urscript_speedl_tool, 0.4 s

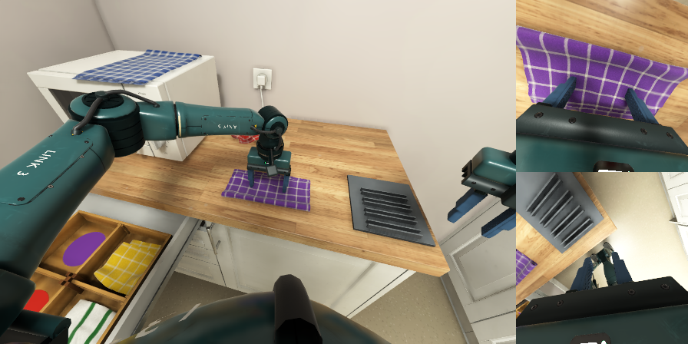R 365 281 185, 0 100 0, 77 0 -63, 35. L 30 420 405, 0 100 0, -98 0 22, 90. Base. Head 8 42. Camera 584, 0 67 74, 100 0 0

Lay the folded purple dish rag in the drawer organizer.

speedl(in_tool([0.000, 0.000, 0.000, 0.00, 0.00, 0.00]), a=5) # right
rq_move(173) # right
speedl(in_tool([0.002, -0.001, 0.003, -0.01, 0.00, 0.00]), a=5) # left
rq_move(59) # left
set_base([0.000, 0.000, 0.000])
set_head([0.00, 0.00])
